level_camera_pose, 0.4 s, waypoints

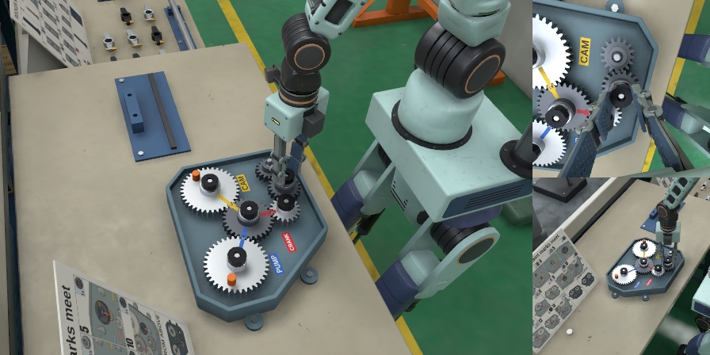R 90 727 653, 0 100 0, 71 -1 70, 31. Base. Camera 828, 5 75 65, 100 -7 0
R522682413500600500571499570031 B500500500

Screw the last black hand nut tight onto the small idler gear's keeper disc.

R522682413500600500571500570046
